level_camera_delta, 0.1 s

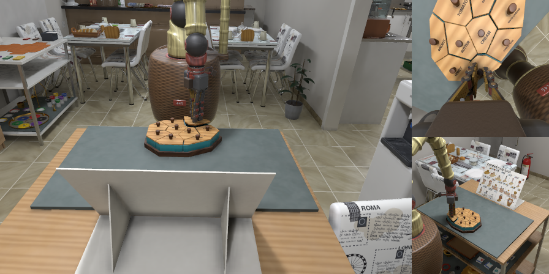R -27 502 1078, 0 100 0, -65 0 76, 13. Base. Camera 599, 1 48 87, 100 -3 0

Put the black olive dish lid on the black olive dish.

R500503500500500500487 B500500500
